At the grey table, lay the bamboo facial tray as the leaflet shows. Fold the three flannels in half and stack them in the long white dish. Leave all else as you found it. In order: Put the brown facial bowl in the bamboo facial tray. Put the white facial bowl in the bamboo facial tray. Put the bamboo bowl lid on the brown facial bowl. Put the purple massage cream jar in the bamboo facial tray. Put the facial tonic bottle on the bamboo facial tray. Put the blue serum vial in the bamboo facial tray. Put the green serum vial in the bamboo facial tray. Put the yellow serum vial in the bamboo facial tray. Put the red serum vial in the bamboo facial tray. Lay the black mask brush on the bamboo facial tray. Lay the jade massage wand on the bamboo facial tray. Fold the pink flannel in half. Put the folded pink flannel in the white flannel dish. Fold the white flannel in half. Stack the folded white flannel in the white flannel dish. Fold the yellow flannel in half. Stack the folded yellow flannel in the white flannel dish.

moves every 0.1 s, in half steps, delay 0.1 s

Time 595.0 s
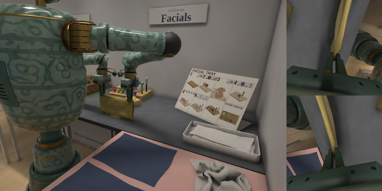C518 R480584476496600493550508587007e522506424 L437585499496600493450492414008e374534535

R515518524496500502500 L515520524496500502500e499520490
R515520524494500503500 L513520525494500503500
R515520524494500503500 L513520525494500503500
R515520524496500502500 L513522525494500503500
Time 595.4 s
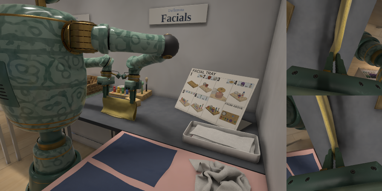C518 R483589482494599489549513586007e521508429 L440589505493599489450487414008e374537533

R515522524496500502500 L513522523496500502500
R513522525494500503500 L513522523496500502500
R515522524 L513522525494500503500
R515522522496500502500 L513522525
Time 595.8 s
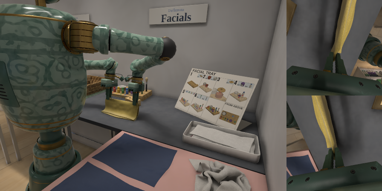C518 R486594487492599485549517586006e520511435 L443594511491598485451482415008e376539531

R513522523494500503500 L515522522496500502500
R513522523 L513524521496500502500
R515524520496502500490 L513524523496500500500
R515524520496502502500 L513524523496500500500
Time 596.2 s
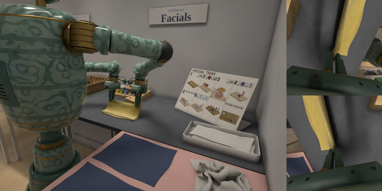C518 R489599492490598481549521585005e517514441 L447600516489598481451478416008e380540528

R513524523498500502500 L513524523496500502500
R513524523498500500500 L513524521
R513524521496500500500 L513524521498500500500
R513524521 L513524521498500502500
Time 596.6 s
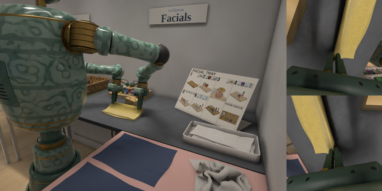C518 R492605497488597478548525584004e514518446 L449606521488597478452475416008e385540523

R512520517498500500500 L510520519498500502500
R510516513 L510516515
R505510507 L505510509
R503506506500500500500 L502504504
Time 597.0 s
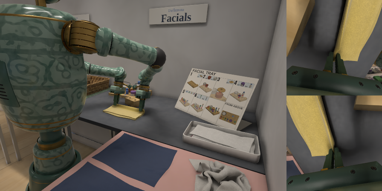C518 R494609501488597477548526584004e512521449 L451609524486596477452473416008e390539520

L500502502
L500500500500500500500
hold
L498498500
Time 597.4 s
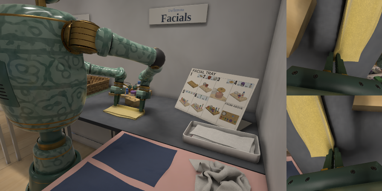C518 R494609501488597477548526584004e511521450 L452610524487596477452474416008e391539519

hold
R500498500500500500511 L500500500500500500510
R502498504 L502500504500500500508
R505498507500500500510 L505498507500500500518
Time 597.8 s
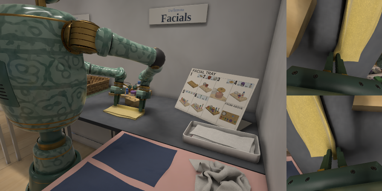C518 R494609502488597477548526584015e511521450 L452610525487596477452474416016e391538519

R505498509 L505496509
R503496510 L505494509
R503490508 L503490508
R503484506 L502484504
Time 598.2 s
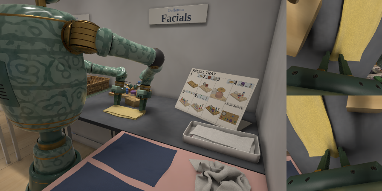C518 R496608504488597477548526584026e511521451 L453609527487596477452474416026e393536518

R503474506 L498470504
R505466505500502500500 L495458505
R502462502500512498500 L487452508502500498500
R498464498500524498500 L481450506504500498500
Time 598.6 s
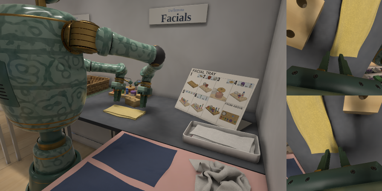C518 R496601505487597478552525582026e512517451 L452600528488597478452475416026e388536523

R495472495502530496500 L478454505506500497500
R497478492502534496503e512476484 L478462505506500497500
R495484491500536496500 L474468505504500498500
R495488491502536496506 L472470503504500498504
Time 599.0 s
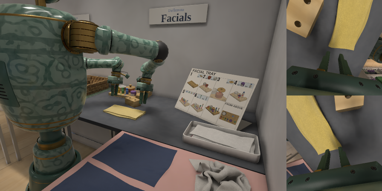C518 R496596503485597482572523566026e515513447 L447592529490598482451480415026e380535531

R495490489502536496500 L470474502506500497500
R495492489502534496510 L470474502506500497504
R495494489502534496500 L470476502506500499500
R493496489500534496505 L468478502504500500504
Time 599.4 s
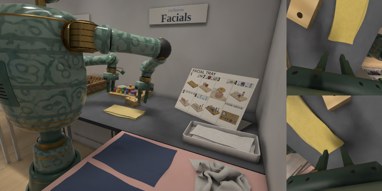C518 R495595501485598488587519544036e517510442 L440586530492599487451485414034e372534536

R492498487500536496500 L464478502504500498500
R492500487502536496505 L462478503506500497504
R495500489502536496500 L462478501506500497500
R494502487502536496504 L460480501504500498504
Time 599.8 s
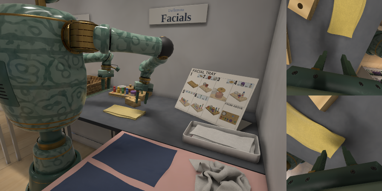C518 R493595498485599493597516518046e519509438 L432581530495599491451490414042e362532541

R494504487502534496500 L456480501504500498500
R495506489502534496504 L454480501506500497503
R493508489502534496500 L450480500506500497500
R494510487502534496500 L446482500504500498500
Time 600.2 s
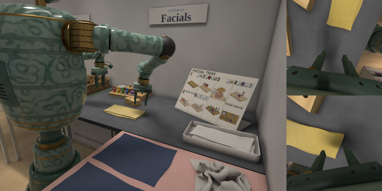C518 R492596496487599498599513492054e520509435 L422577531498600495451495413049e352530545

R494512487502536496500e503496492 L441482499504500500500
R495514489502536496500 L436480500504502500500
R497516490502532496500 L430482500504500498500e432492504
R497518490502532496500 L425482499504500498500e428492501
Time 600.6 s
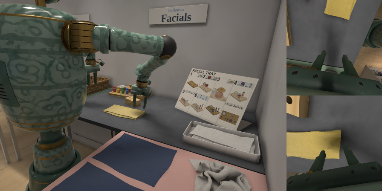C518 R491600493490599502593510466054e520509433 L408573531500600499450499413049e337527547

R497518490502528496500 L425484497e427486499
R497520492500524498500 L425484497502500502500e429482494
R498520496 L437488497
R500516498500504500500 L449492498
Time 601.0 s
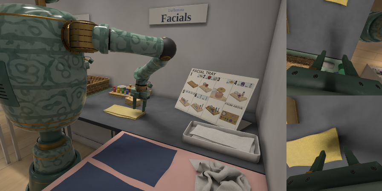C518 R491604492492600504587509451054e520510433 L394570530500600501450501413049e325525547

R500510498 L468494498
R500504500 L482496498
L492498499
R500500500
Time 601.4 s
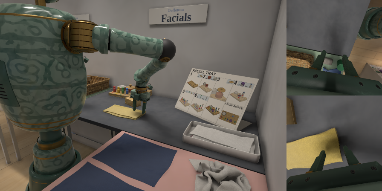C518 R491606492492600504586509450054e520511433 L388569530500600500450500413049e317522545

hold
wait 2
R498502500
R498506500
R498510500502500498500
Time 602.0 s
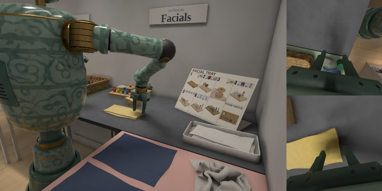C518 R491606492492600504586509450054e520512434 L387569530500600500450500413049e317522545

R496514500
R494518501
R498516500
R500512500
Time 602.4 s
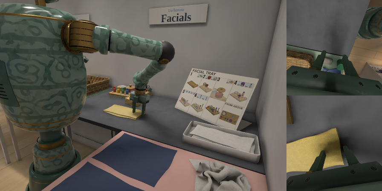C518 R490610492493600504586508450054e519514435 L387569530500600500450500413049e317522545

R500508500
hold
hold
R500500500
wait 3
R498502500
hold
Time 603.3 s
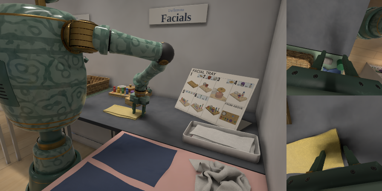C518 R490611493493600505586508450054e519515435 L387569530500600500450500413049e317522545

R500502500
hold
R500502500
hold
R500502500
hold
hold
R500504500
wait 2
